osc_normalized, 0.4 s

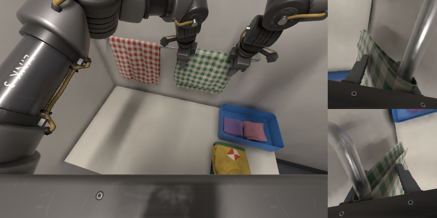R 591 -312 404, 41 -11 -91, -87 25 -42, 54. L 651 -99 403, 41 -11 -91, 87 -25 42, 54. Base. Head 0 56. Camera 122 -1 759, 56 0 -83, 0 -100 0

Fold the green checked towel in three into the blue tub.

[-0.003, -0.004, -0.009, 0.000, 0.000, 0.000, 0.02, 0.003, -0.004, -0.003, 0.000, 0.000, 0.000, 0.03, 0.000, 0.000, 0.000, 0.000, 0.000]
